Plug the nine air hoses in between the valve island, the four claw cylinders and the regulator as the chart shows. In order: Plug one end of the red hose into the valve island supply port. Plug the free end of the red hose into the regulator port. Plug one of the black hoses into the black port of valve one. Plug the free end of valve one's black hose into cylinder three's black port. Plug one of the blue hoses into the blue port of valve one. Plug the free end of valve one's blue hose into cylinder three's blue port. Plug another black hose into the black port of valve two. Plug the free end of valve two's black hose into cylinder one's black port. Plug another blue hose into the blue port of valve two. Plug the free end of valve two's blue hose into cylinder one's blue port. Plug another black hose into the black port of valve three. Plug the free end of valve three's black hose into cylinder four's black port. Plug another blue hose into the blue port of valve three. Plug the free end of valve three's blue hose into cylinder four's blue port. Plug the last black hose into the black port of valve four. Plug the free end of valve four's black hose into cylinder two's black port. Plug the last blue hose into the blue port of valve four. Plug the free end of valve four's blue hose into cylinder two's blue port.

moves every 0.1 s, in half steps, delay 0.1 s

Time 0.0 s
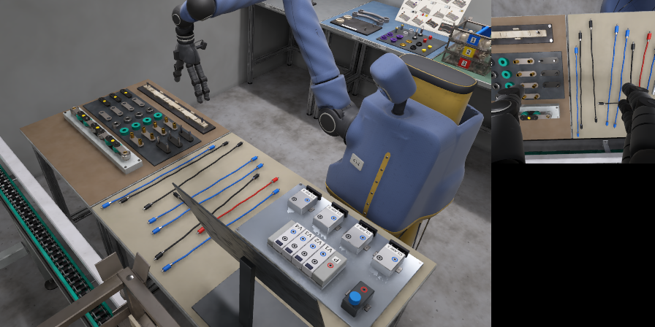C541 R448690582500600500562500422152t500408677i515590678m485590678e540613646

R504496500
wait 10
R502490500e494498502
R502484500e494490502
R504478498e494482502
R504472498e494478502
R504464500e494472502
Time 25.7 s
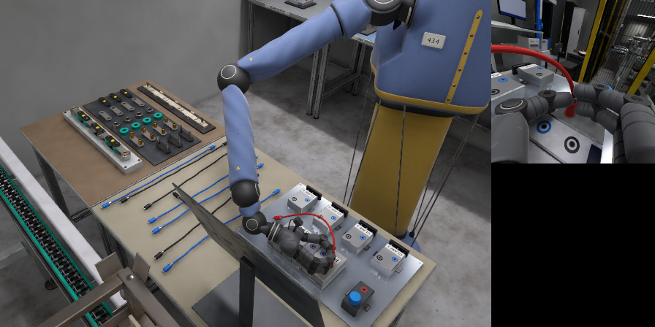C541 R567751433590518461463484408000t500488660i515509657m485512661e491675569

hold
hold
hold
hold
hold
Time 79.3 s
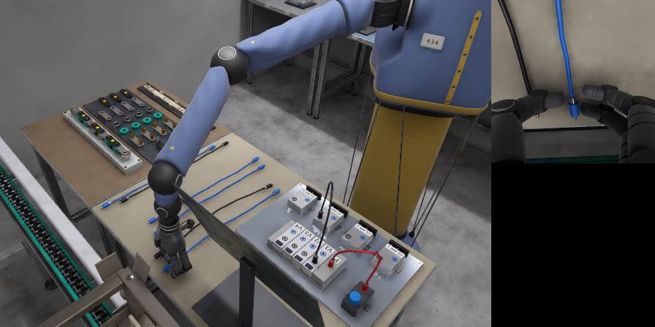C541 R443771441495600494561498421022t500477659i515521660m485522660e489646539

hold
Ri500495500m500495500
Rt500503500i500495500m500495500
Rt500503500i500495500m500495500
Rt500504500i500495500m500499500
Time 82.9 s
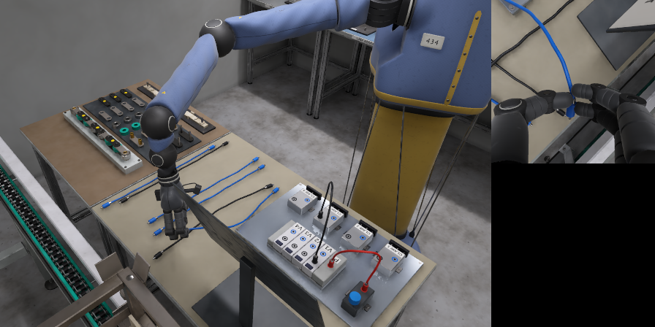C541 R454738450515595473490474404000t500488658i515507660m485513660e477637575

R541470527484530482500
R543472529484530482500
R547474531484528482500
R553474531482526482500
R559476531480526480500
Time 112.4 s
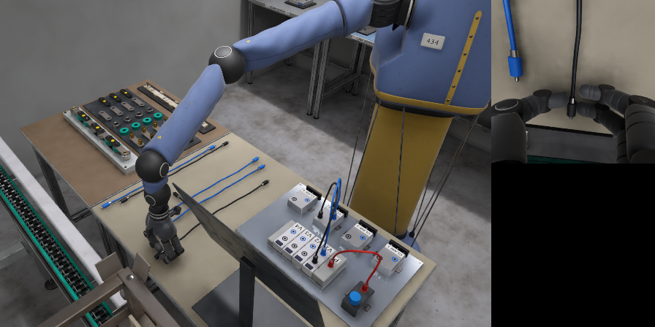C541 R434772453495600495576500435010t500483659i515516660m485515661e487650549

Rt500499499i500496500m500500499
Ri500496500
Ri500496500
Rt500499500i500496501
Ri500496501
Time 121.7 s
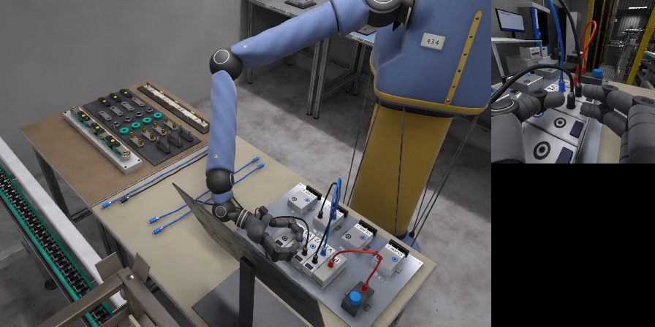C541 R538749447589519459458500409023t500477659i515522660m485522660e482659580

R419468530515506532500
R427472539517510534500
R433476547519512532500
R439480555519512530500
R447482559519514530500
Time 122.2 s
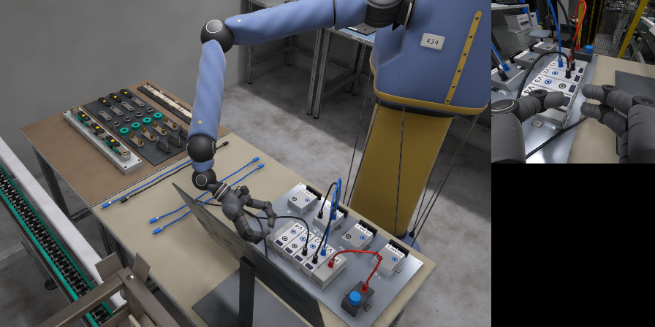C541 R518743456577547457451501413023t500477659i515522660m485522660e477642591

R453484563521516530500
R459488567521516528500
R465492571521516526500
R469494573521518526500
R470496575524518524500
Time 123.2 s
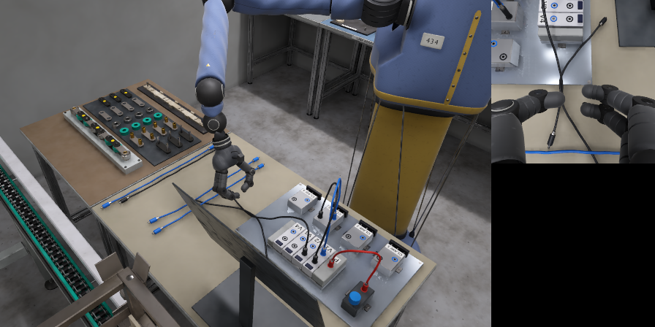C541 R495742495529590468424502436023t500477659i515522660m485522660e477621623

R485508572528516521500
R485512570530516521500
R485514568532516521500
R485518566532514521500
R485520558530512519500e493516462
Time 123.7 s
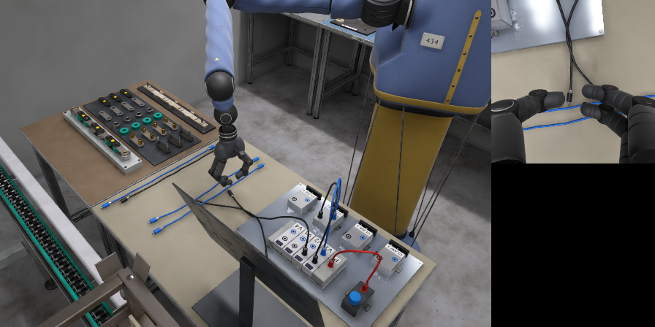C541 R488746517505600493413501450023t500477659i515522660m485522660e477621623

R487522546526510515500e493514458
R491516530518508510500
R500508514510504506500
hold
hold
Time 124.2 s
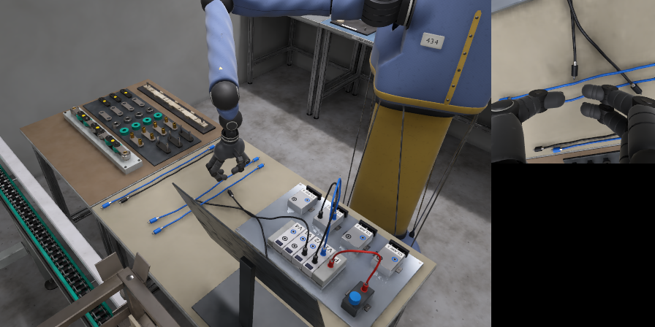C541 R485751527495600509410499456023t500477659i515522660m485522660e476623617

hold
R508516490
R512538478500498500500
R517554470
R519560466500498500500
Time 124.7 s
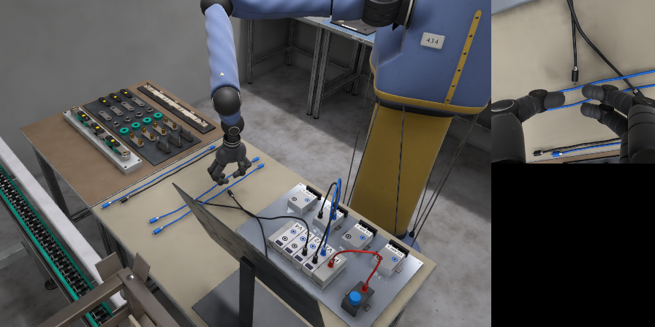C541 R486755524495599509410500456023t500477659i515522660m485522660e476625613

R517558474500498500500
R510550484500498500500
R506538494
R504526502
R502512502
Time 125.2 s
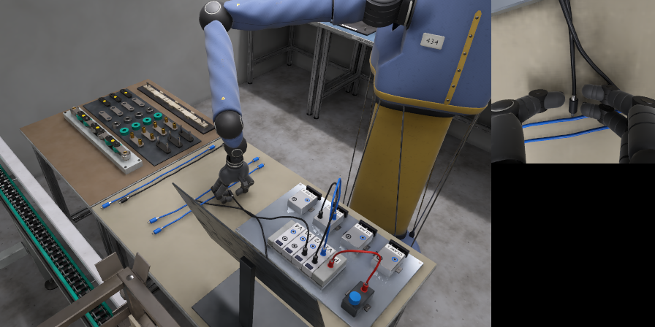C541 R489771518496599510411501454023t500477659i515522660m485522660e476633602

Ri500501502
hold
hold
Rt500504500i500497502m500495500
hold
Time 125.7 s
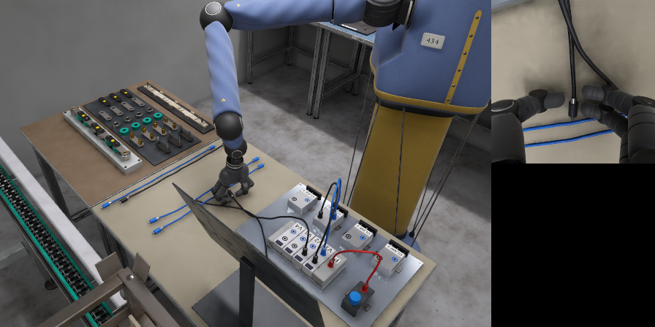C541 R489772518495599509411500455021t500477658i515521658m485521660e476633603

Rt500504500i500497502m500495500
Rt500503500i500497502m500495500
Rt500503500i500497502m500495500
Rt500503500i500497502m500495500
Rt500503500i500497502m500495500
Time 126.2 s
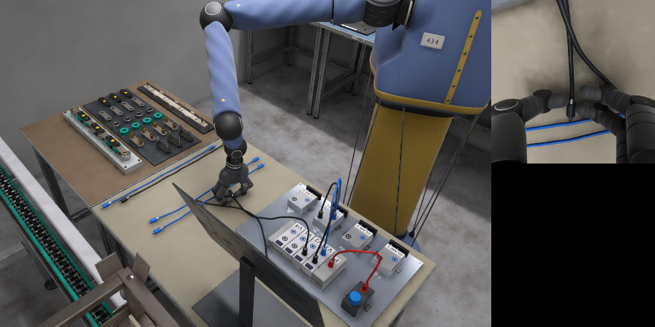C541 R489772518495599509411500455010t500483658i515517658m485514660e476633603

Rt500498500i500497502m500501500
Ri500497502m500501500
Rt500498500i500497501
Ri500497502
Ri500497502
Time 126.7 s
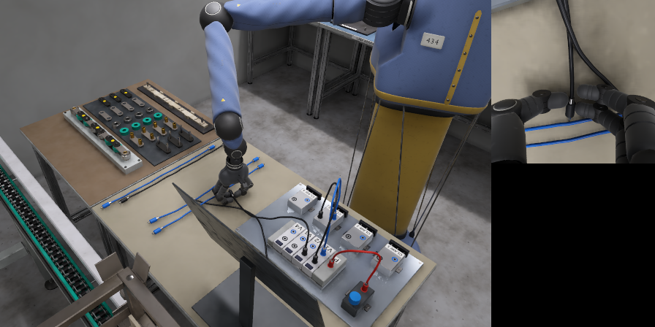C541 R489772518495599509411500455010t500482658i515514658m485514660e476633603

Ri500497502
Ri500497502
Ri500497502
Rt500504498i500499500m500497498
Rt500512494i500493497m500490495
Rt500518489i500488493m500485491
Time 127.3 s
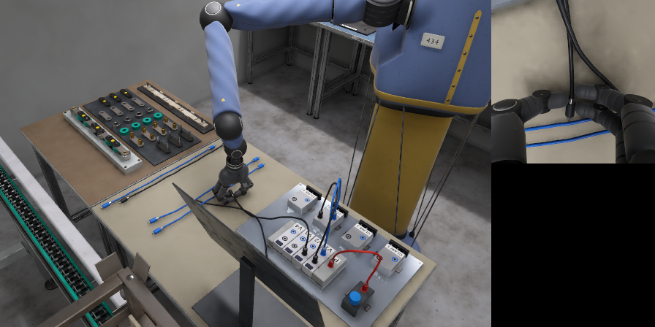C541 R489772518495599509411500455006t500483657i515511658m485513660e476633603

Rt500518489i500487493m500484491
Rt500518489i500488494m500484492
hold
Rm500483493
Rt500518488i500489494m500483492
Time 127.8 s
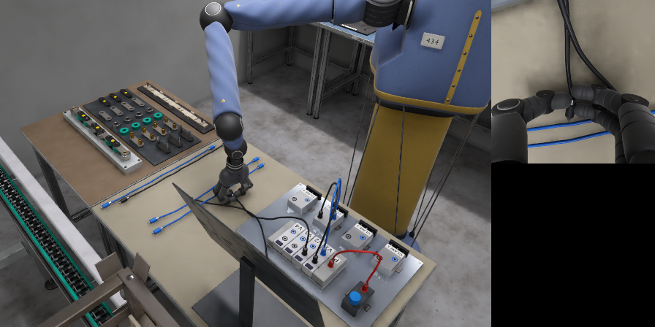C541 R489772518495599509411500454000t500487657i515507657m485512658e476634602

hold
hold
hold
hold
hold
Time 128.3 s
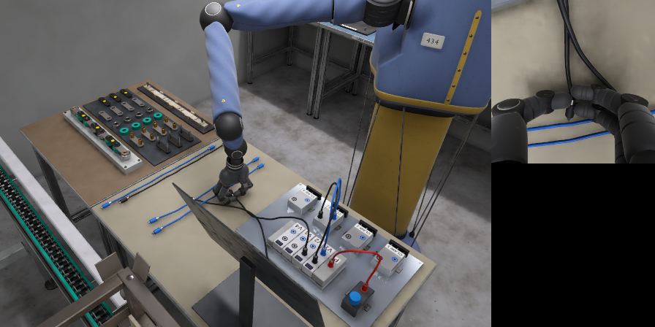C541 R489772518495599510411500454000t500487657i515506657m485512659e476634602

hold
R502478502498498498500
R502456502494498494500
R506452502484496488500t500516490i500491495m500484493
R512460502476492480500t500513493i500493497m500487495
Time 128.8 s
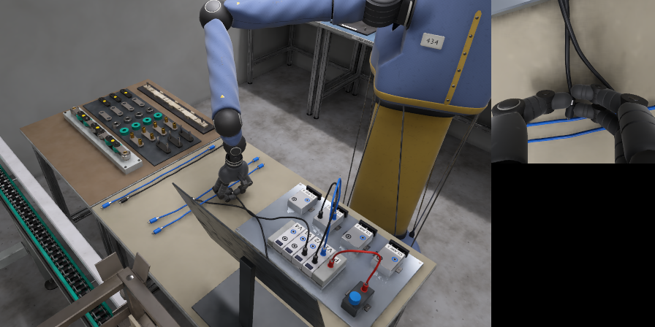C541 R489767518499600506412502453000t500487658i515506657m485512659e476629610

R518464500472490475500t500511494i500495498m500489496
R524464496473492473500t500513492i500493496m500487494
R530462495473492473500t500515490i500491495m500485493
R534462495471492473500t500517488i500489493m500483491
R542462495471492473500t500519487i500488492m500482490
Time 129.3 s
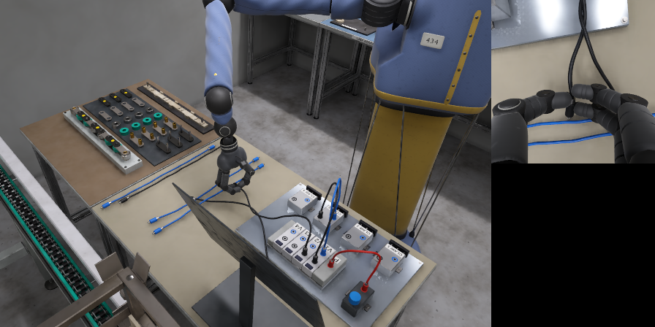C541 R495758517518597485416508446000t500486659i515507659m485512660e477622624

R548462495471492473500t500520486i500487492m500481490
R552462495471494473500
R558462495469494473500
R566462493469494473500t500520486i500486491m500481490
R570462493468496475500e509490530
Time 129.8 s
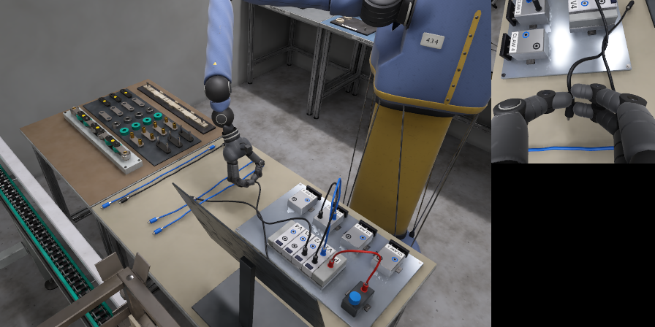C541 R508749514541583463423511438000t500487659i515506660m485511660e481614637

R578464496466498475500e511496530
R584462494466498475500
R594462494466500477500
R598464494466502479500
R602464492466506479500
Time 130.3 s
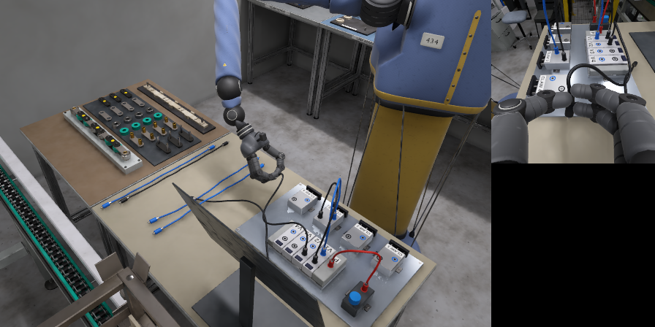C541 R533737511558556442426507433000t500487660i515506660m485511660e483612644

R606468492466508481500t500521484i500486490m500480489
R606470490468510485500
R608472486468512487500
R610476482470516489500
R610480480472518491500
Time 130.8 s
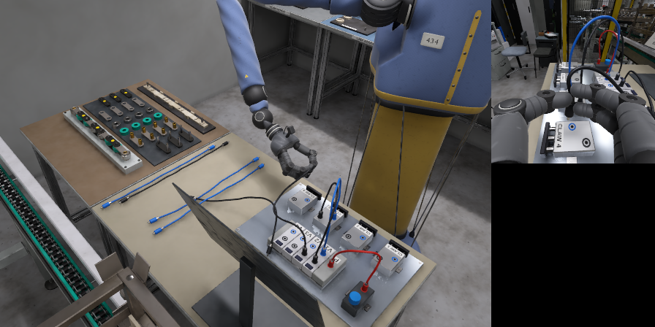C541 R561729507559529424421498438000t500487660i515505660m485511660e480620636

R607484476474520493500
R603488470478522496500e492602408
R593492464482524496500
R583494460484524498500
R577498460486524500500
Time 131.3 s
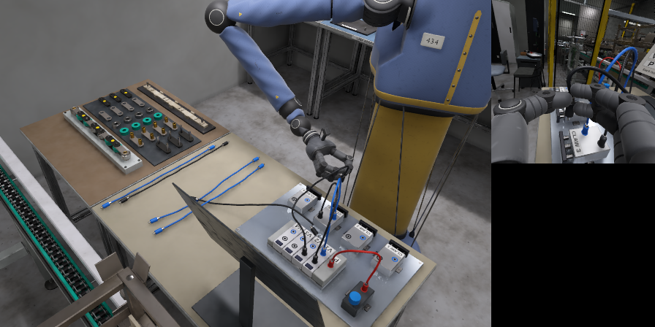C541 R587726498543510410411491456000t500487660i515505660m485511660e479648612

R569500455490526500500
R563504451492526500500
R559508443492526500500e554628415
R553512433494526500500e566628421
R548514425496528500500e579632452
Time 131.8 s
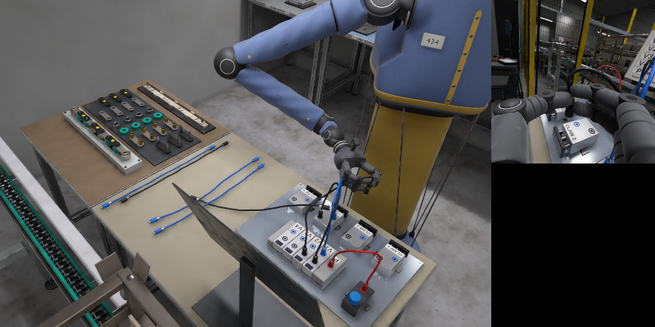C541 R601726485525503403404489475000t500487660i515505660m485511661e488676594

R540520415498530500500e592638482
R532526407500530500500e604636498
R518534402502530500500e606624502
R508540404504528500500e602606500
R498546410506524498500e590582492
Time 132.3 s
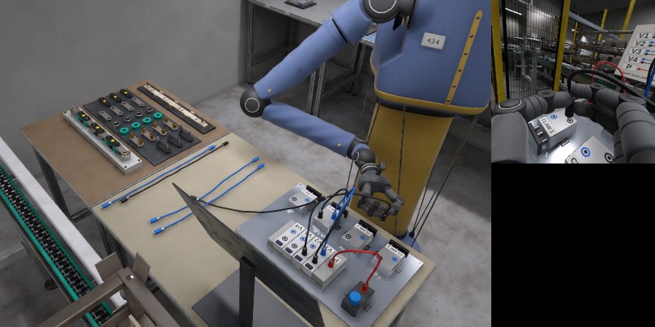C541 R609733460499501400401489501000t500487660i515505660m485511661e514712587

R490550422508522498500
R487544444508518500500
R491536464506512500500e538528493
R496520484504506498500e522516506
hold
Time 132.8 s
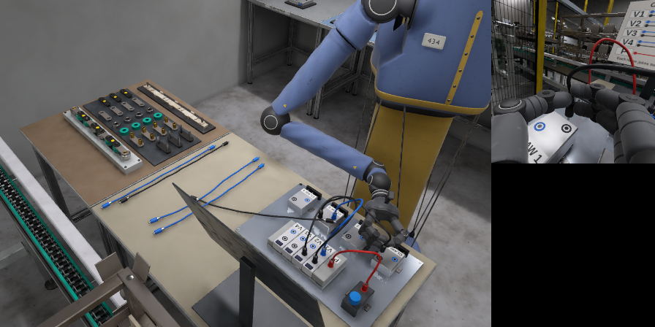C541 R606747441481506402402489519000t500487660i515505659m485511661e533728583

Rt500521485i500487491m500480489
Rt500518488i500490493m500483491
Rt500514491i500493495m500486493
Rt500512493i500495497m500488495
R502498500i500494496
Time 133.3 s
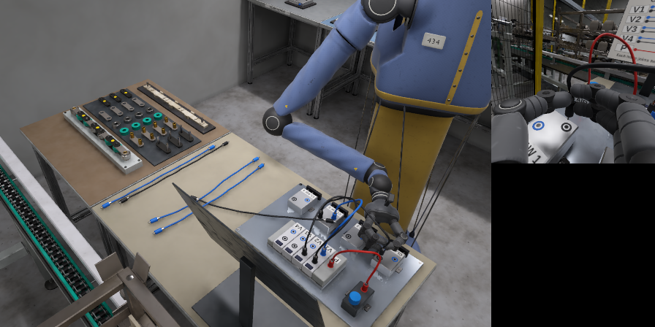C541 R606747441480507402402490519000t500487660i515505660m485511661e533728583

R500498500i500494496m500488494
hold
hold
hold
R504500504498500498500
R506504508498500494500
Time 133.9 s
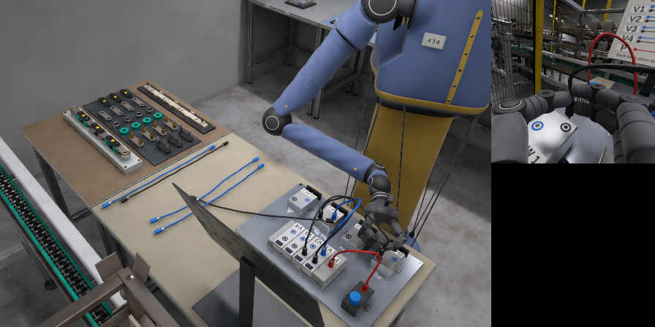C541 R606747441480507402402490519000t500486661i515506660m485511662e533728584

R506508508498500496500
R504510504
R502512502
R500512500
R502514500
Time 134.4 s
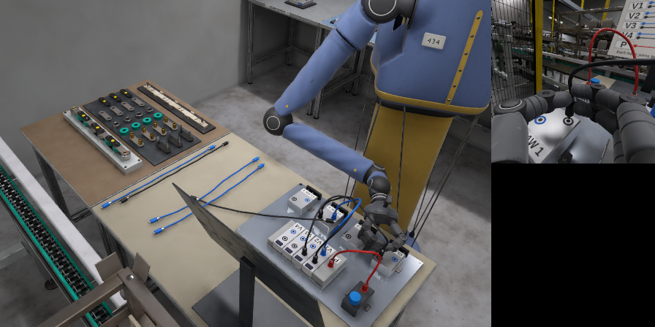C541 R606750442480506402402493519000t500486661i515506660m485511662e534729585

R502514502
R500516504t500513491i500493495m500487493
R500522506t500515490i500491494m500485492
R498526506t500517488i500489493m500484491e498500502
R498524506t500519486i500488492m500482489e496500500
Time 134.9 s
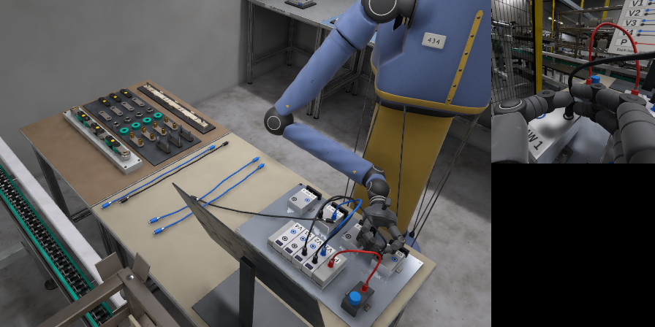C541 R606753443480505402402493519000t500486661i515506660m485511662e535729585

R498524504t500521485i500487491m500481488e496498502
Rt500523483i500486490m500479487
hold
hold
R500508502
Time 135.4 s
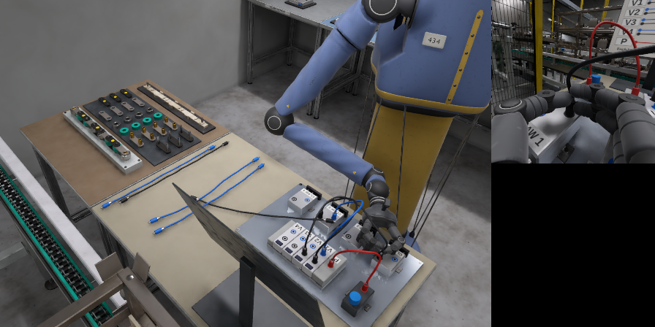C541 R606753443481505402402494519000t500486661i515505659m485511662e535729585

R502494500
R502492498
hold
hold
hold
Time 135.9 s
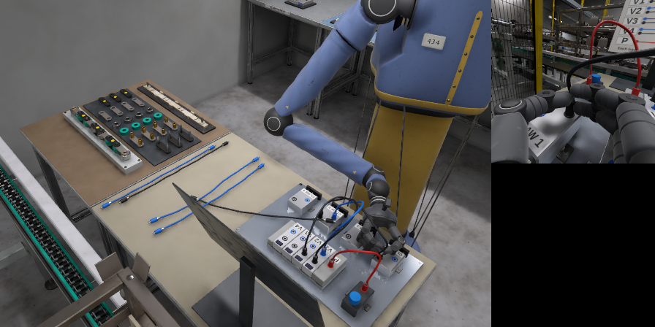C541 R606753442480506402402493519000t500486661i515505659m485511662e535729585

hold
Rt500517487i500492493m500485490
Rt500503495i500505498m500498495
Rt500492498i500515500m500509498
R502494502t500490499i500516501m500511499
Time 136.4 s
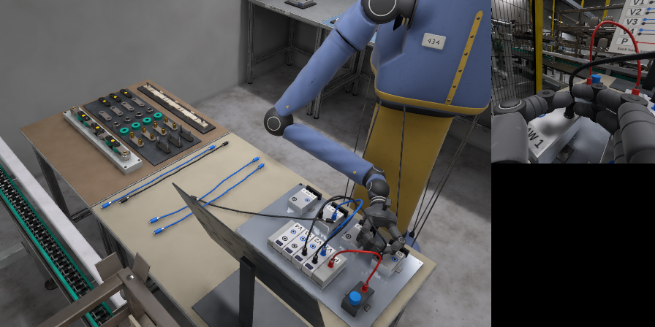C541 R606752442480506402402493519004t500485658i515511658m485513659e535729585

Rt500489501i500514502m500511501
Rt500495500i500505501m500505500
Rt500499500m500501500
Rt500501500
Ri500499500
R504498504
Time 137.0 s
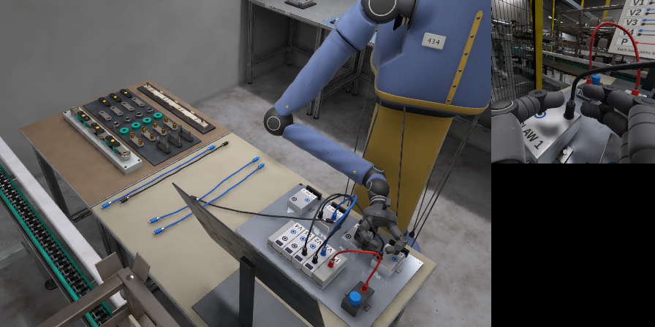C541 R606752442480506402402493519023t500477659i515522660m485522660e535729585

R507496526
R513494554e509510560
R514492582500496500500e496500584
R516490602498490502500e466476581
R508486608498484504500e441452573
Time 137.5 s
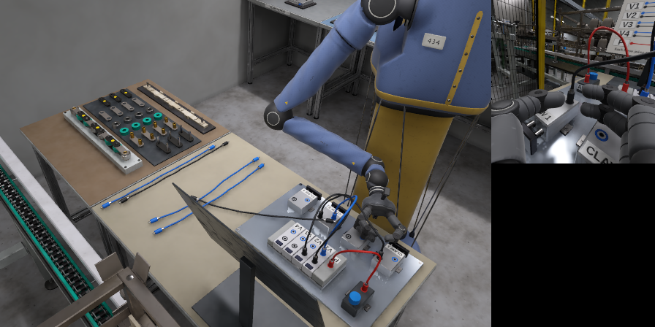C541 R609751459484506401401492515023t500477659i515522660m485522660e533728600

R500486606498480504500e417430558
R488482600498476504500e401408548
R476480594500474504500e395392550
R464480583502474504500e397382550
R457478569502474504500e401372542
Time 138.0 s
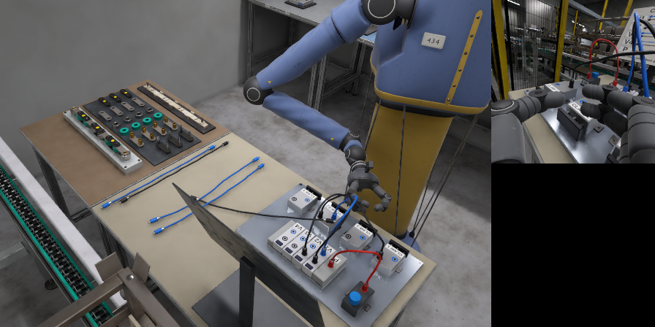C541 R604747486505507400401489494023t500477659i515522660m485522660e509704615

R451478557502472504500
R445480547504472504500
R437482539506472506500
R431482533506472506500
R421484524508472506500
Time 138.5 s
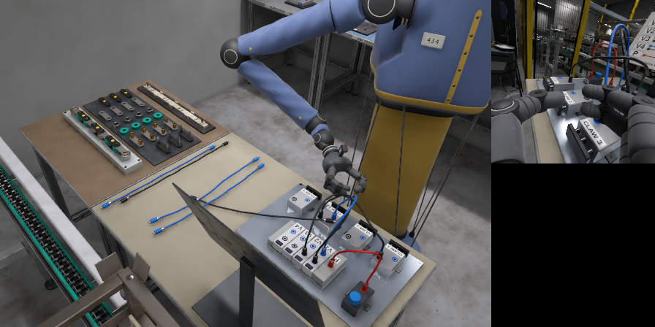C541 R588742499529513405406485470023t500477659i515522660m485522660e488667624

R414484516510470508500
R404484510512468510500
R394488504514466512500
R388490496516466514500
R388492490518468514500
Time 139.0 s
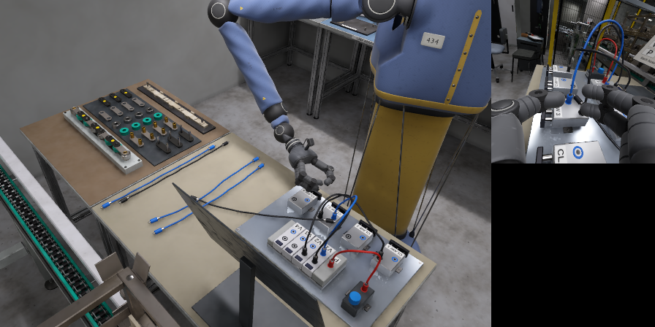C541 R565739501550525417418482445023t500477659i515522660m485522660e480637629

R388494486518470516500
R388496480518472518500
R388496476518472520500
R391498474518472522500
R393500470518474524500
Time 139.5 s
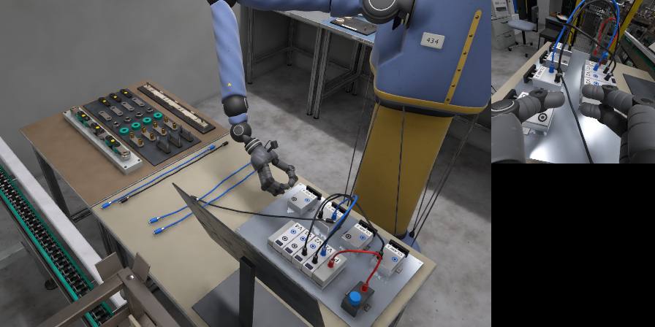C541 R532740496565548440442481421023t500477659i515522660m485522660e479621631

R395502468520476524500
R395502468519476526500
R397502468517476528500
R399500468517476528500e490546418
R401502468517476528500e492542404
